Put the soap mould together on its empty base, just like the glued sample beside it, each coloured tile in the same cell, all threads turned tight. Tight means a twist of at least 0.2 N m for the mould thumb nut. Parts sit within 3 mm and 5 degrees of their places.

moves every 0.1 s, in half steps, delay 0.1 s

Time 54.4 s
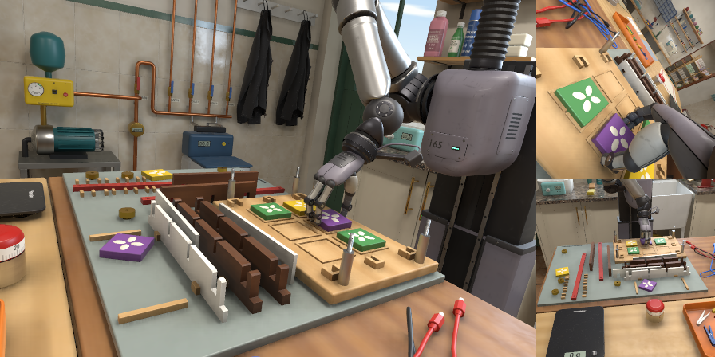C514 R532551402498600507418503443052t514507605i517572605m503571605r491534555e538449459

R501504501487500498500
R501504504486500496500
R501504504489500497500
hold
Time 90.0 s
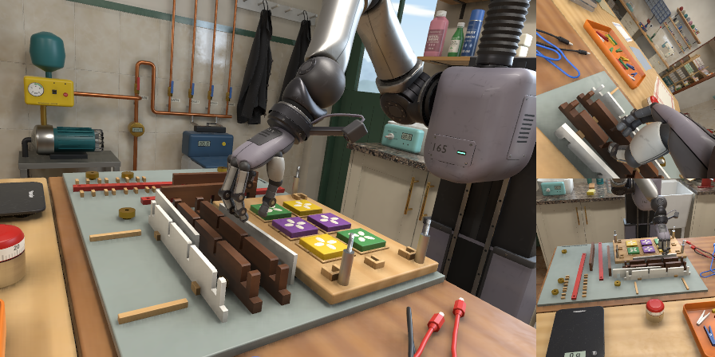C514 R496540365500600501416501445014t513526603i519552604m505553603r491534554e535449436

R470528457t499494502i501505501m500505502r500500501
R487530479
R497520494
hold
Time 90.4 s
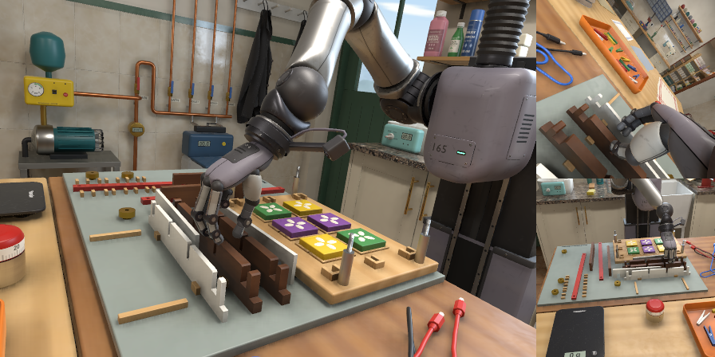C514 R491545357500600501416501445019t513524604i520556605m505556605r491534555e531459430

hold
Rt500499500
hold
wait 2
R503508500
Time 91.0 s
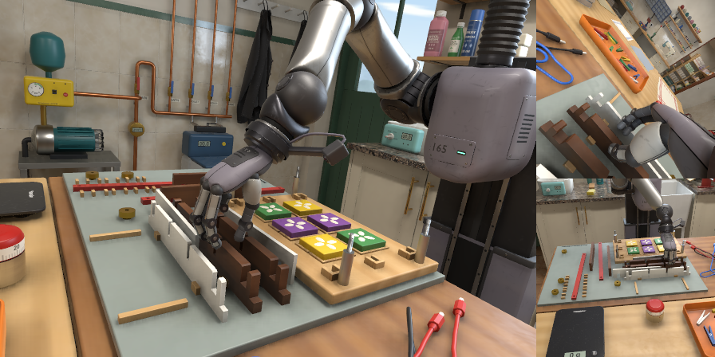C514 R491545357500600501416501446022t512522604i520557605m505557605r491534555e531459429

R504520502
R504528502
R504528499499500501500
R501518499
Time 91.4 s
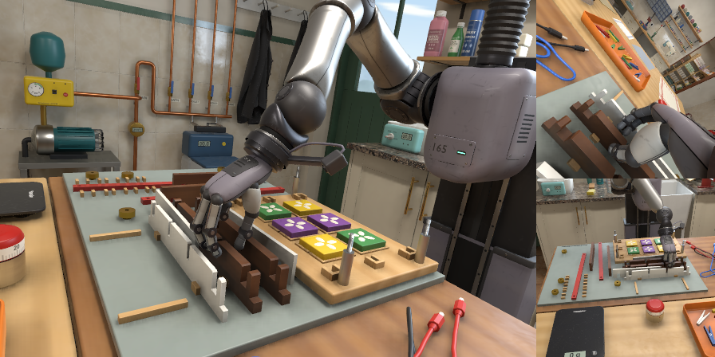C514 R491549358500600501416501446023t512522604i520557605m505557605r491534555e531460428

hold
hold
R503498500
hold
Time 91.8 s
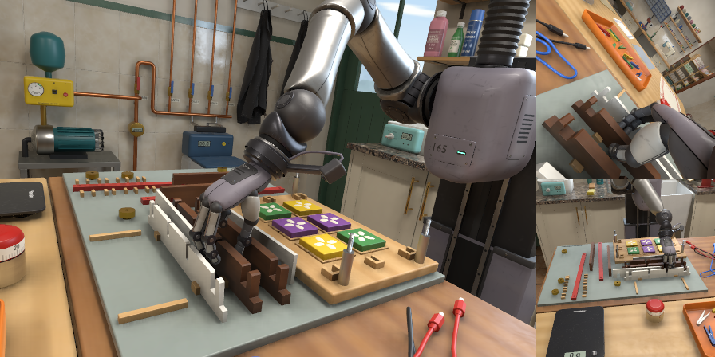C514 R491551357499600500416500446023t512522604i520557605m505557605r491534555e531461427

hold
hold
Rt501510500i498492500m498491500
hold
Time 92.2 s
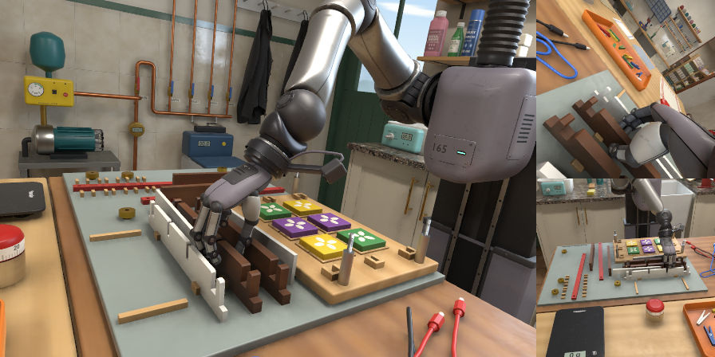C514 R491551357500600500416500446022t512522604i520557605m505557605r491534555e531461427

Ri498492500m499491500
Ri499495500
Rt500507499i499492499m501493499
Rt500511498i499492499m501491497
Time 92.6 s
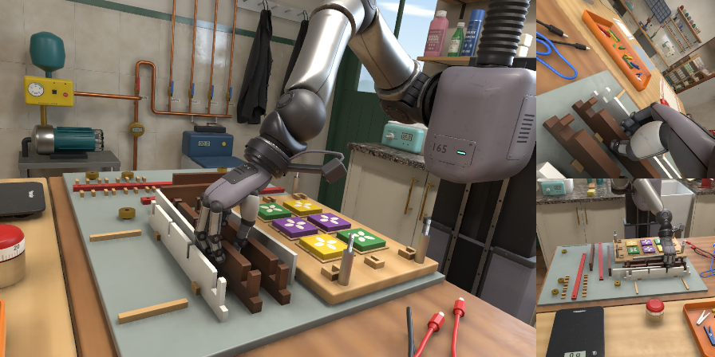C514 R491551357499600500416500445009t513528605i518549606m503549606r491534555e531461427

Rt501514497i499492499m501489496
Rt501518495i499490498m500489495
Rt501522492i499490496m500489493
Rt501523491i500500499
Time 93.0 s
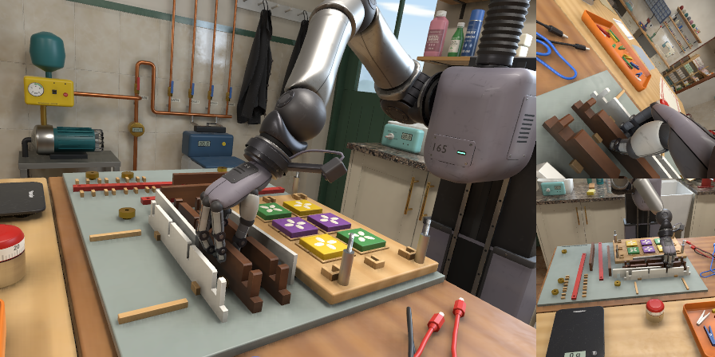C514 R491551357499600500416499445007t513528606i517547607m503547606r491534555e531461427

hold
hold
Rt498503499m502497499
R501500499t498503498i500498499m502494498
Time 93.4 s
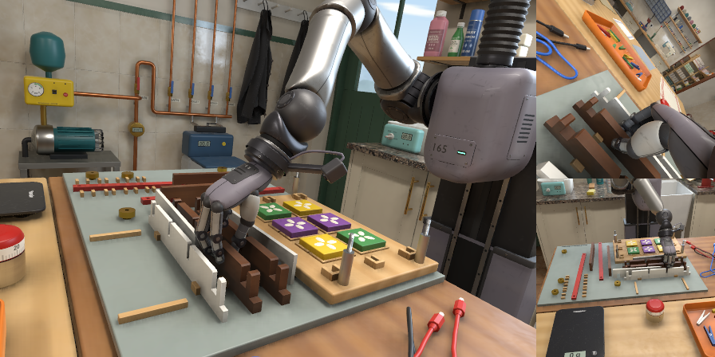C514 R491551357500600500416500445007t512531605i518551607m502550606r491534555e531461427

R505500493t499505497m502491496
R511500485t499508496i500499499m501489495
R520498471t500512496m500488494
R529498458t501516495i500500499m500487493
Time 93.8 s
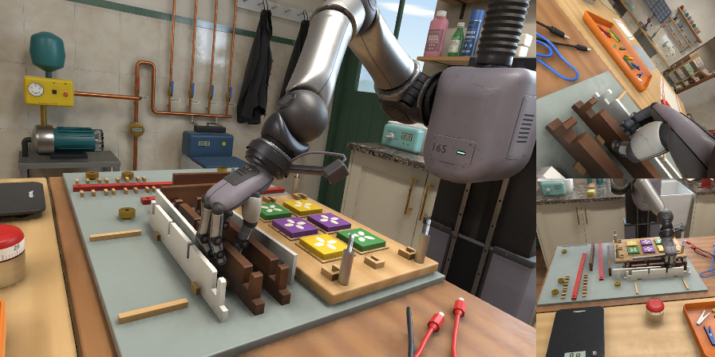C514 R492551356500600500416500446008t511528604i518550606m505548606r491534555e531462426

R535496450
R535496450
R528498459t499505500m497498500
R519498473t498507499m497497499
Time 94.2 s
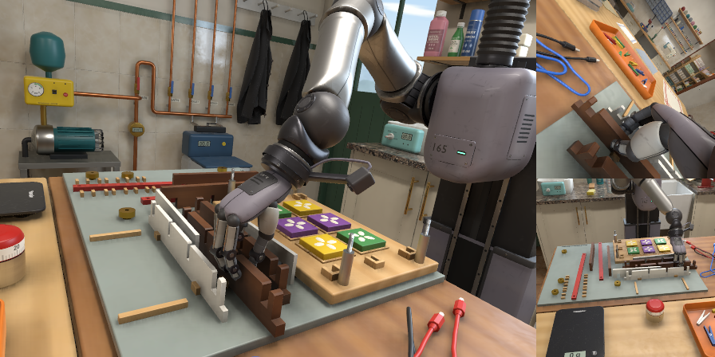C514 R498551347500600500416500445008t512529605i518550605m506548606r491534555e533464422

R509498486t499511498i500500499m497496498
R506498495t500514497m498493497
Rt501516496m500490495
Rt502517494i500500499m502488493
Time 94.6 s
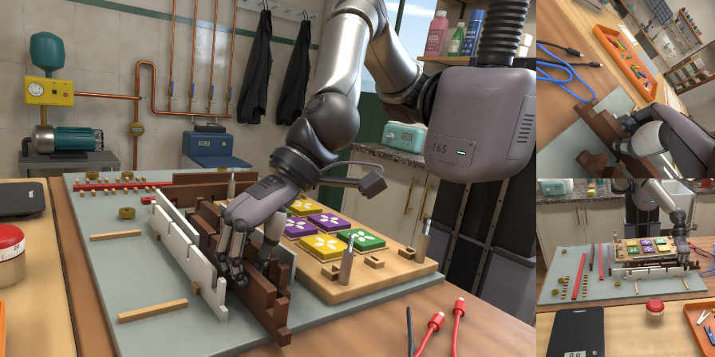C514 R499551345500600500416500446008t510530606i518551605m501550607r491534555e534466420

hold
hold
hold
Rt500501499m501490495
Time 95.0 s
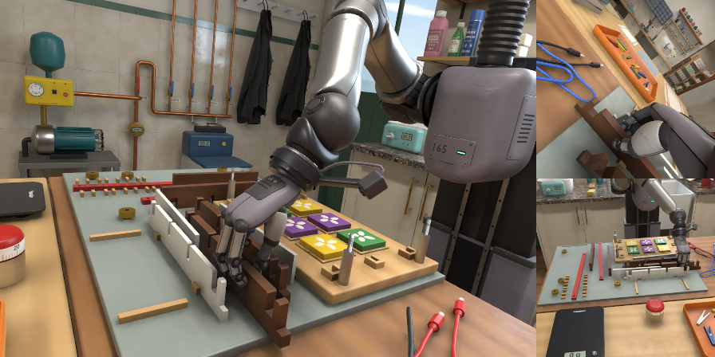C514 R499551345500600500416500445008t511531605i518552604m502551606r491534555e534466420

R503496500t499500500i500499500m500497499
R503484500t499500500i500501500m500501500
R501470501t500500499i500503501m500503501e505484506
R501460501t500499499i500505500m499504500
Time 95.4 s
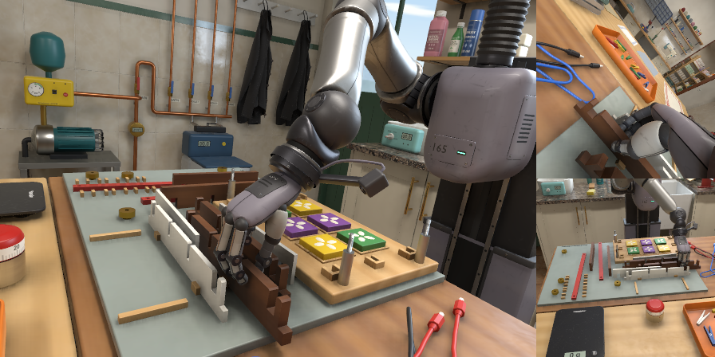C514 R499549345500600500416500446011t510528606i518552604m502551606r491534555e534465420

R501458501t500497500i500505501m499504500
R503472500t501491500i501507501m501505500
Rt502493500i501504501m502503500
Ri502501500m503502499
